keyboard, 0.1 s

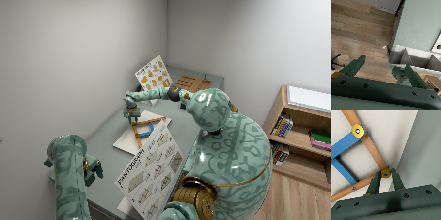R -215 873 939, 0 100 0, -100 0 -5, 30. L -254 592 307, 0 100 0, 43 0 90, 110. Base. Camera 937, 0 63 78, 100 -1 0

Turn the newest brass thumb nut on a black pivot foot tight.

R> q6
